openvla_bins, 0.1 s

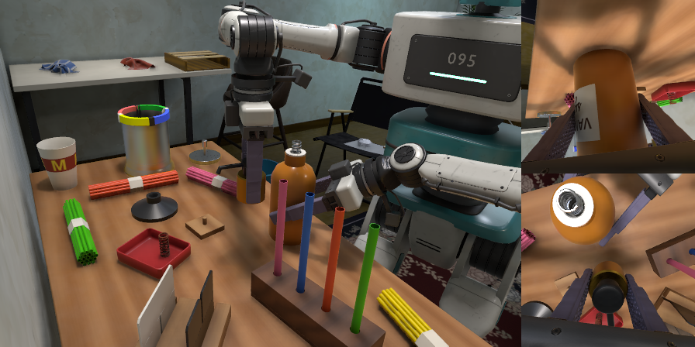R -18 26 690, -3 90 43, 16 43 -89, 50. L 51 66 784, -80 31 51, -38 39 -84, 86. Base. Camera 463, 3 -90 -43

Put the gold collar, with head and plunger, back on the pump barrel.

132 117 125 129 115 122 84 128 128 128 128 128 128 152 128 128 128
